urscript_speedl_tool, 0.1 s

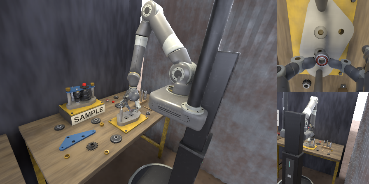R -11 506 864, -1 100 0, -78 -1 63, 26, tips 0 -28 158, 30 100 175, 0 22 160, -30 100 175. Base. Camera 589, 3 37 93, 100 -9 0

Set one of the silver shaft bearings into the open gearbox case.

speedl(in_tool([0.001, -0.009, 0.018, 0.00, 0.00, 0.00]), a=5)
rq_move(235)
set_thumb([0.000, 0.000, 0.000])
set_index([0.000, 0.000, 0.000])
set_middle([0.000, 0.000, 0.000])
set_ring([0.000, 0.000, 0.000])
set_base([0.000, 0.000, 0.00])
